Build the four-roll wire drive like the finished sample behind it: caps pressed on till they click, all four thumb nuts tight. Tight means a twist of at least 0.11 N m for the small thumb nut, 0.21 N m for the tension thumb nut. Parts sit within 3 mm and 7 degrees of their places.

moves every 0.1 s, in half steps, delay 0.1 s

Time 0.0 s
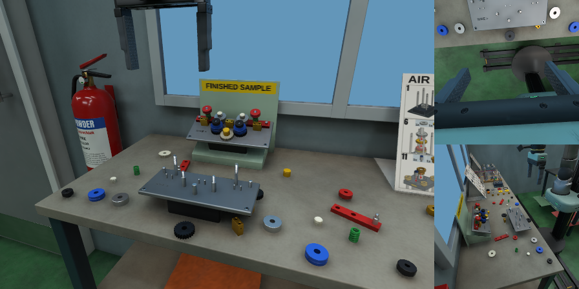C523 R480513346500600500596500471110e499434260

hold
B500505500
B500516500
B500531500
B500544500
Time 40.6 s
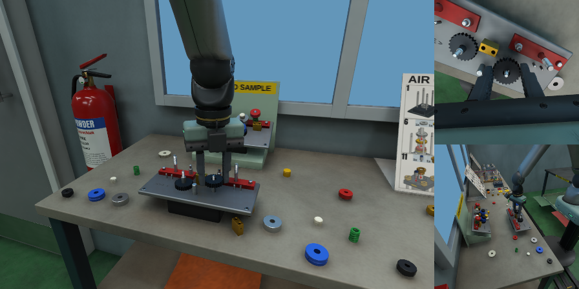C523 R497573360499600499598501522039e481448300

R500524500
R500514500
hold
hold
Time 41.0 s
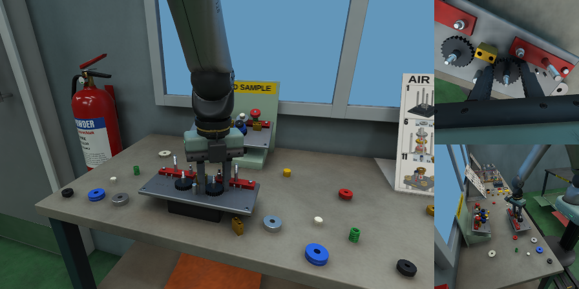C523 R497577360499600499598501522039e482450303

R500500500500500500514
R500500500500500500507
hold
hold
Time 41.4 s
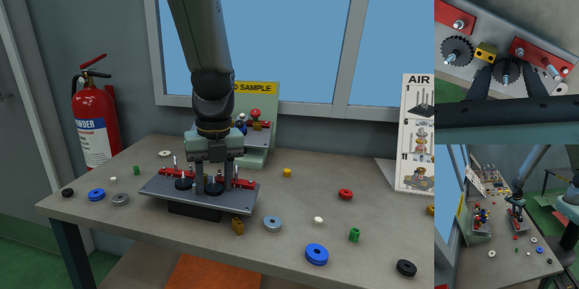C523 R497577359499600499598501522046e482450303

R500492500
R500478500
R500456500
R499436502
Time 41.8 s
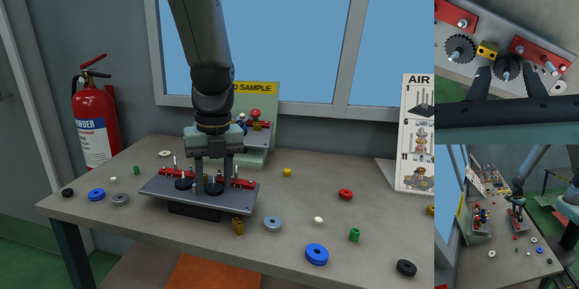C523 R497574359499600499598501522046e481449302

R489436519500494500500
R471450549500484500500
R456474571500476500508
R450494585500472500500
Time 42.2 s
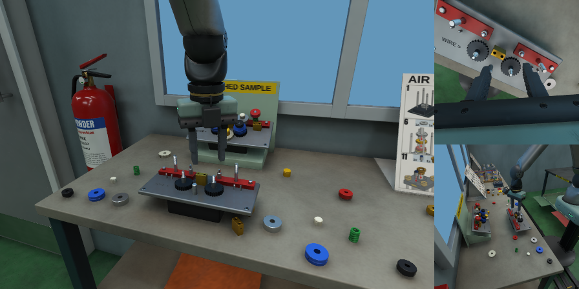C523 R493561367500600499596501530046e478445297

R447504592500470500500
R444508593500470500500
R444508593502470499500
R446508595502470499500
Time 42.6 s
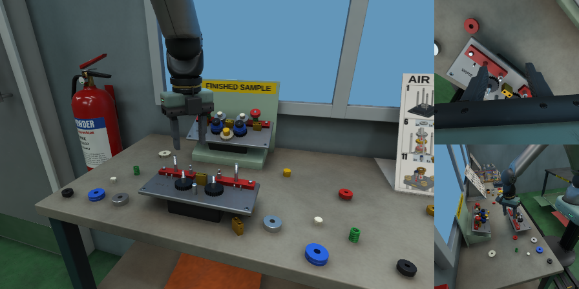C523 R480562387500600499586501551054e476454309

R446508595502470499500
R444510593502470499500
R444510593502470499500
R444510593502470499500
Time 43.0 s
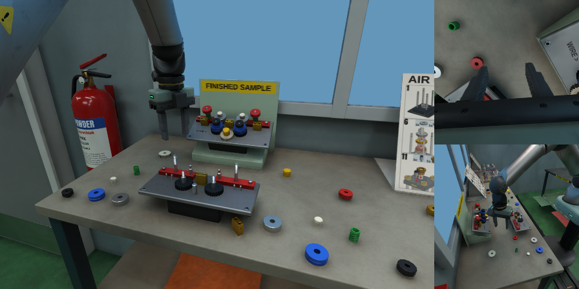C523 R468564408500600499572500569054e473467323

R448518588501472502500
R453530582501474502500
R465544563502480499500
R478552535502490499500
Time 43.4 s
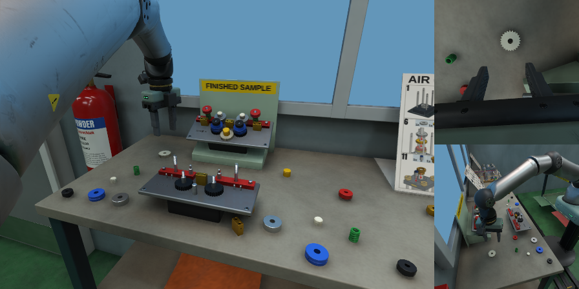C523 R457569426500600499556501583054e466491337

R494546516502496499500
R500532506
R499518502
hold
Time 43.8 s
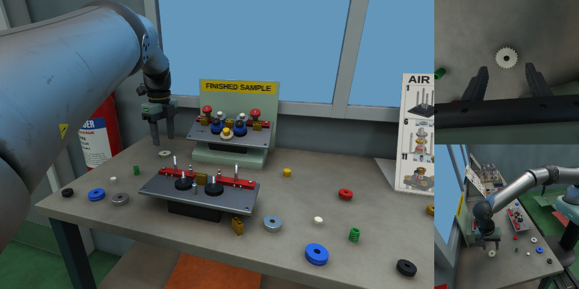C523 R455578429500600500553500585054e463503341

hold
hold
R500512500500496500500
R500528500500494500500
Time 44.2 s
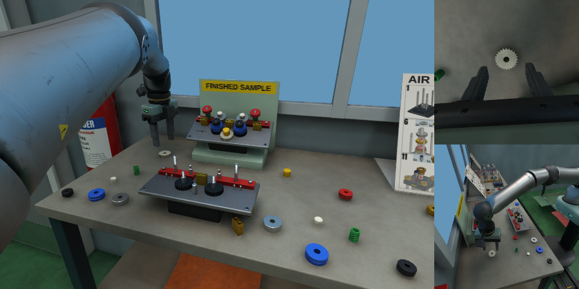C523 R455578430500600500553500585054e463503341

R498540501500494500500
R498544501
R498534501502498501500
R500520500
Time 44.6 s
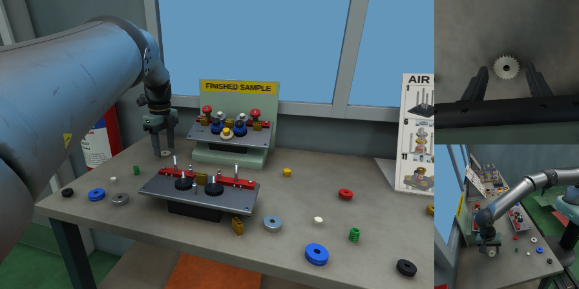C523 R455587430500600500550500587054e463507342

R502508499500500500500
R500504500
hold
R500498500500500500481
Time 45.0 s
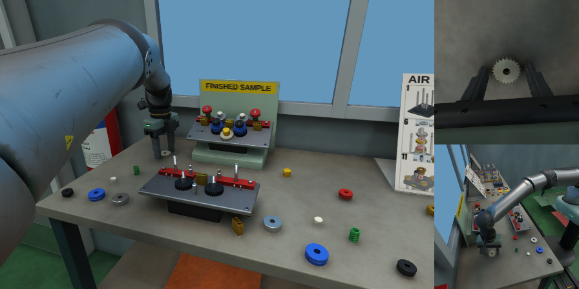C523 R455589430500600500550500587054e464508342

hold
hold
hold
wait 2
R500486500
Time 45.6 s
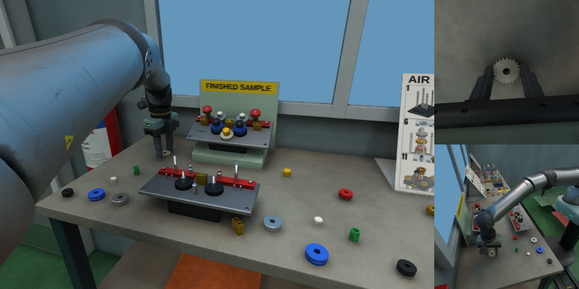C523 R455589430500600500550500587039e463508342

R501470498
R508450482500498500500
R517438463500496500500
R528438439500494500500
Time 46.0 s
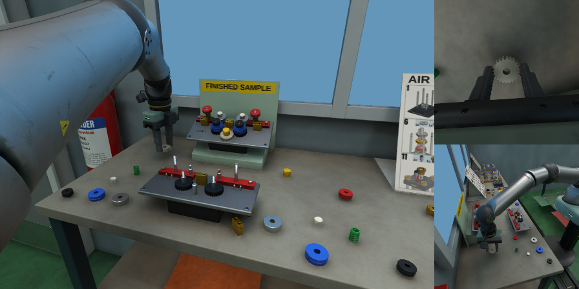C523 R456581427500600501549500587039e465501340

R535452421498494501500
R539462411498494501500
R539466409498492501500
R540468407500492500500
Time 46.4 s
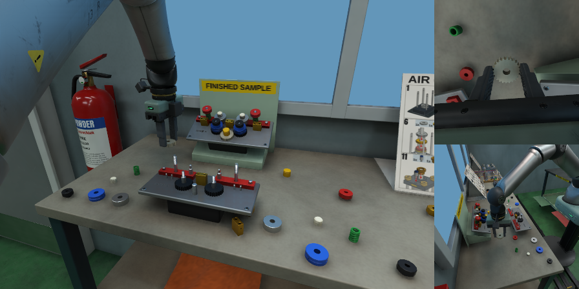C523 R464570409500600501544499590039e472476329

R540468409500492500500
R540468409498492501500
R540470409498492499500e510438433
R540468409498492499500
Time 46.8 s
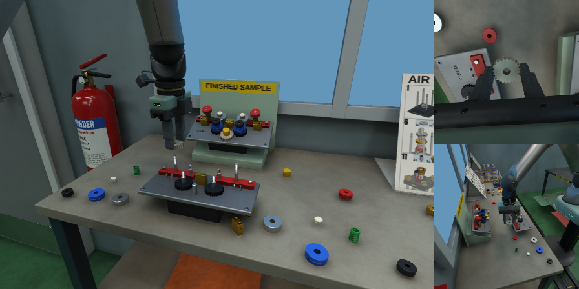C523 R473563389500600501539499592039e478458314

R539468409498494501500
R541472411498494501500
R540476413498492501500
R534492423498492501500
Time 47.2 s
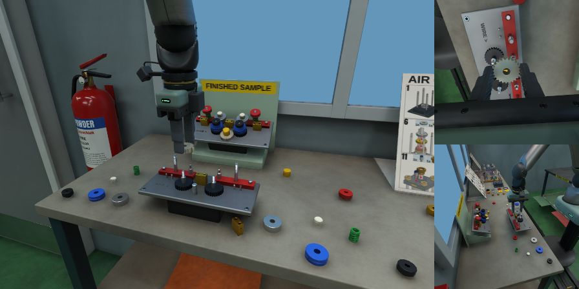C523 R482557369500600501533499594039e479446297

R527514437
R517538461500498500500
R508550482
R505544495
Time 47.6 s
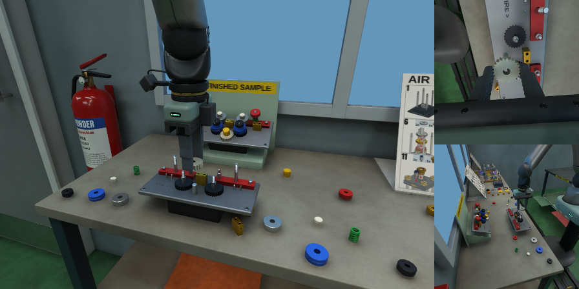C523 R487561357500600501530499595039e481442289

R502530499
R498516501
R498508501
hold
